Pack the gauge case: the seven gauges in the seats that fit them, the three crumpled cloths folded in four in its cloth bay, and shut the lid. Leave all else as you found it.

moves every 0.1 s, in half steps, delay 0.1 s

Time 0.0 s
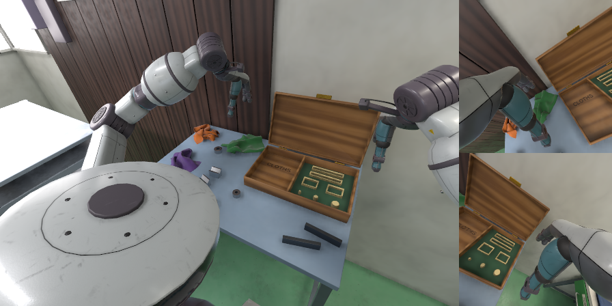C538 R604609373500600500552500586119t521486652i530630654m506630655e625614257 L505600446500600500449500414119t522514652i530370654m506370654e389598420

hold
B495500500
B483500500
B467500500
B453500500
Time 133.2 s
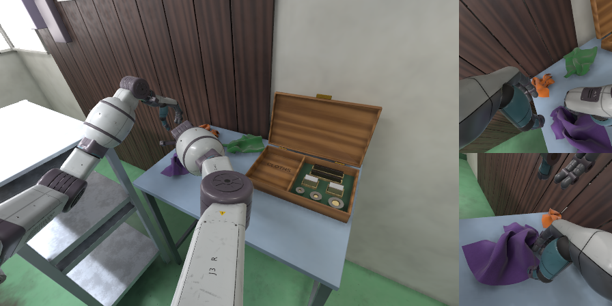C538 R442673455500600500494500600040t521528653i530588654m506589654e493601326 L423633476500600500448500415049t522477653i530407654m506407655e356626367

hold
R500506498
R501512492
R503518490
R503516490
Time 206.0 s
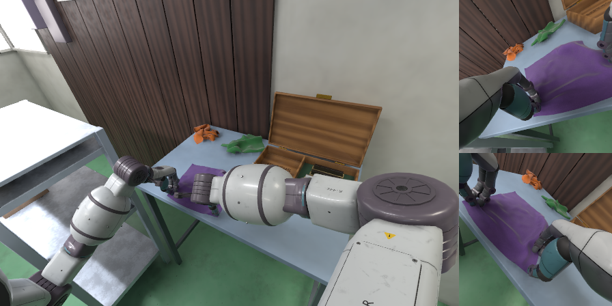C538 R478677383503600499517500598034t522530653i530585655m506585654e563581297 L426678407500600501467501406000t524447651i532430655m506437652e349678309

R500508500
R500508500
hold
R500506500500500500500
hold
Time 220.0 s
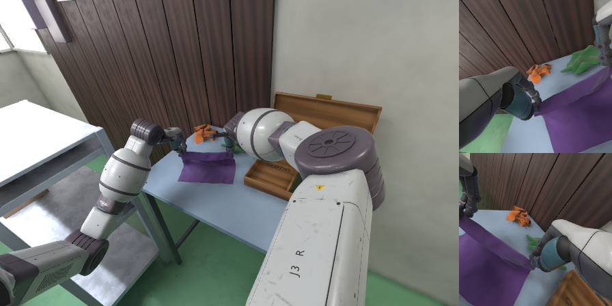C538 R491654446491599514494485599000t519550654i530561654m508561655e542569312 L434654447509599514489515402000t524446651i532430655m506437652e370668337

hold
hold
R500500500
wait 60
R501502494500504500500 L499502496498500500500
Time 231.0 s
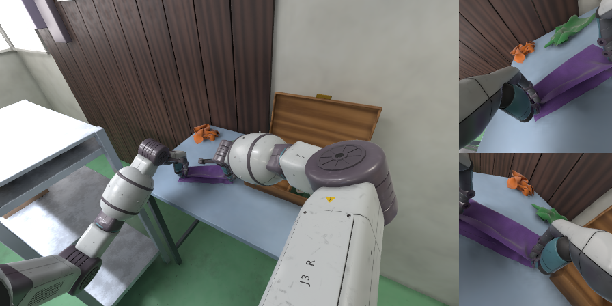C538 R491676423500600500515500599012t521543652i530573655m506576654e547574310 L434677432499600500484500401014t522457652i530423654m506423654e366674326

Rt501487501m500510500 Lt499513501i499491501m500492501
Rt500496500i500505499m500502500 L500500500t500503500i500498500
Rt500501500
hold
Ri500499500 L500502500
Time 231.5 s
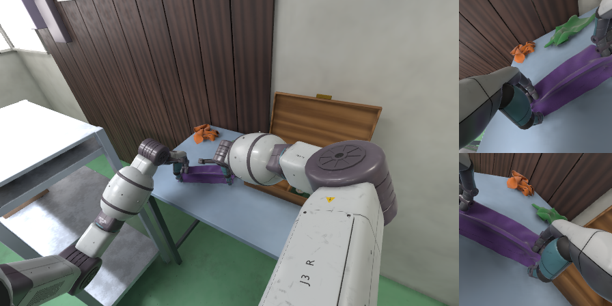C538 R491676423500600500515500599035t521530653i530586654m506585654e547574310 L434677432499600500484500401035t521469653i530414655m506415655e366674326

R500502500
L500504500
R500502500
R500502500
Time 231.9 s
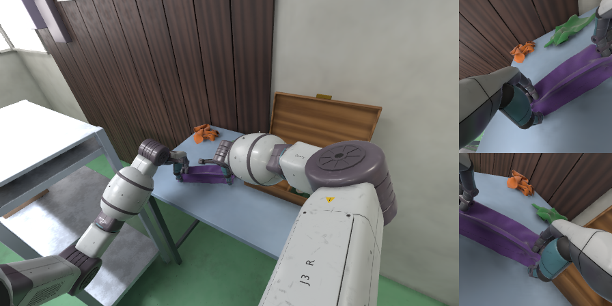C538 R491677423500600500515500599034t521531653i530585654m506585654e547574310 L434677432499600500484500401034t521469653i530414655m506415655e366674326

L500502500
R500502500
R500502500 L500504500
hold
R500502500
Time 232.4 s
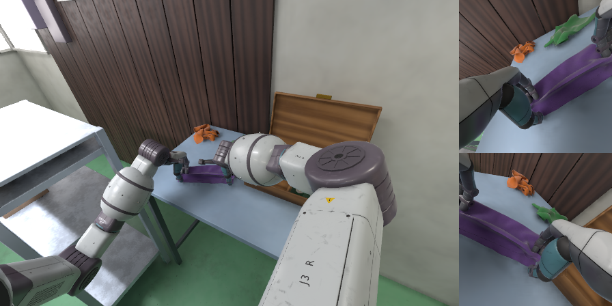C538 R491677423500600500515500599034t521531653i530585654m506585654e547574310 L434678432499600500484500401034t521469653i530414655m506415654e366675326

L500502500
R500502500 Lm500499500
Li500501500
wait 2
R500494500 L500488500
R500486500i500500501 L500474502
R500474500 L499458506500504498500
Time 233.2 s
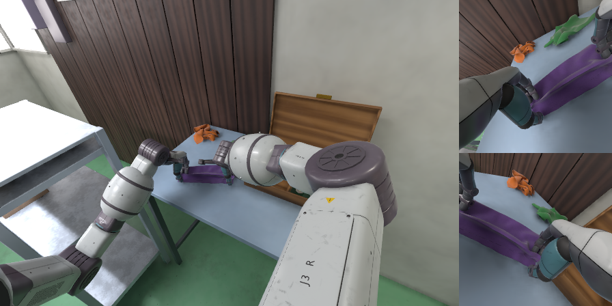C538 R491676423500600500515500599034t521531653i530585655m506585654e547574309 L434675432499600500484500401034t521469653i530415654m506414654e366674327

R500466498 L497452510500512500500
R496462499500504502500 L496456517500522500500
R491464495501508504500i500500499 L497466523500528500500
R487468492501512504500 L496474527500532498500
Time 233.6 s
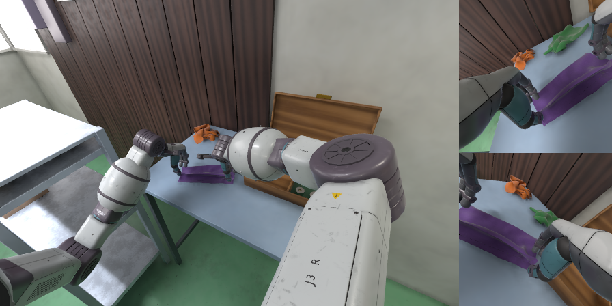C538 R490669422499600500518500598034t521531653i530585655m506585654e548570309 L434667435499600500471500404034t521469653i530415654m506414654e365669333

R484470490503514504500 L494474529500532498500
R482470488503516504500 L494472529500532498500
R482470486501516506500 L496470527500532498500
R480468489501514506500 L496472527502532498500
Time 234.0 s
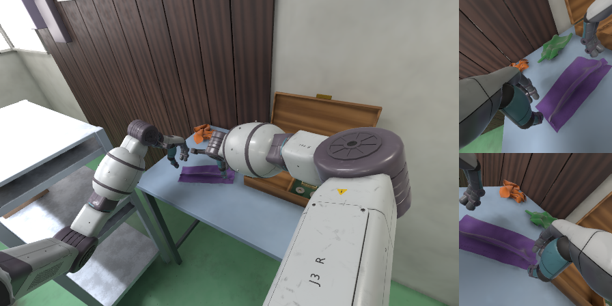C538 R486662420496600502529499596034t521531653i530585654m506585654e549566308 L433661441500600499450499413034t521469653i530415654m506414654e361663340

R480470489501514506500 L496472527502532498500
R480472489501516504500 L496474529500532500500
R482470488501516504500 L494472529500532500500
R480470489503514506500 L496472527500532498500
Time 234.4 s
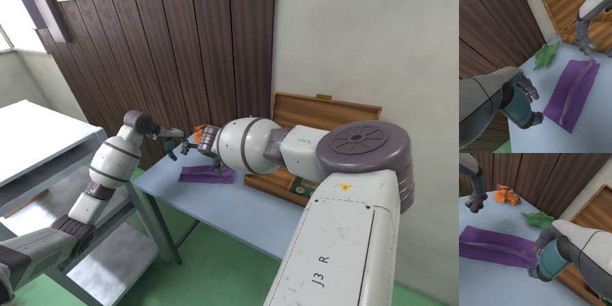C538 R483657418493600504538499593034t521531653i530585654m506585654e548564308 L432656446499600500433500425034t521469653i530415654m506414654e360658345

R480470487503514506500 L496474527500532498500
R482472486501516504500 L496474527500530500500
R482472488501516504500 L496472527500530500500
R484476490501512504500 L495478523500526498500
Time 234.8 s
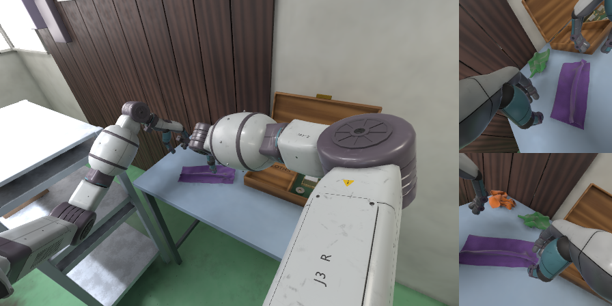C538 R478650415489599507549499587034t521531653i530585654m506585654e548560308 L431650452500600500417500445034t521469653i530415654m506414654e361648354

R489482493501508504500 L496484517500518498500
L499492506500510500500
R500498498
L500500500
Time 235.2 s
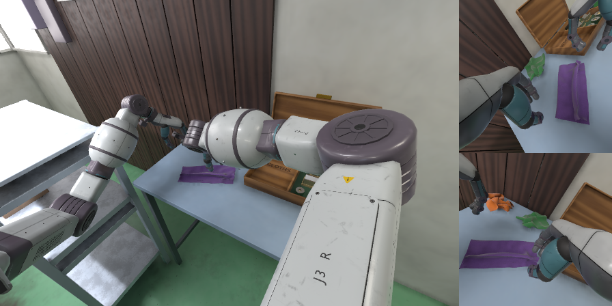C538 R477648414488599508552500585034t521531653i530585654m506585654e548559308 L430648454500600500412500452034t521469653i530415654m506414654e361645357

hold
L500502500t500502500i500497500m500498500
R500502498500498502500 L503506494500504500500t500505500i500494500m500495500
R499504494501496504500 L506512487500512500500i500495500m500496500
R499506490503490506500 L511518478500522500500
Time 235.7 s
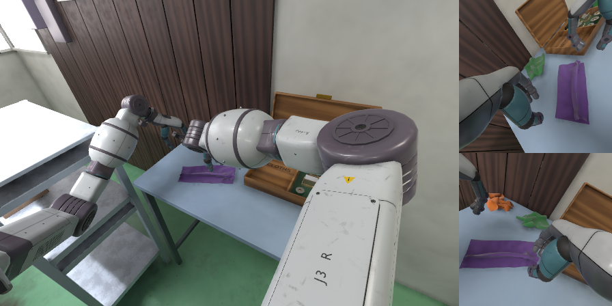C538 R477648414487599507552500586034t521531653i530585654m506585654e548559307 L430648454500600500412500453038t521471653i530413655m506412654e361645357

R500506486503488508500 L515522474500526500500
R500508486503486510500 L516524470500530500500
R500510486503486510500 L514524470500530500500
R500510486503486510500e527510480 L512526472500530500500
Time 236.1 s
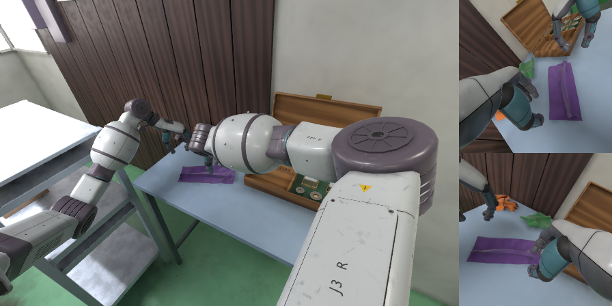C538 R476649412482598508545501589034t521531653i530585654m506585654e553561304 L433652448500600500405500469044t521474653i530410655m506410654e361647355

R498510484503486510500e529510478 L514526472500530500500
R498508486505486509500e529514478 L514526470500530500500
R500510486504486512500e531518475 L514526470498530500500
R500508484504486512500 L514528472498530500500
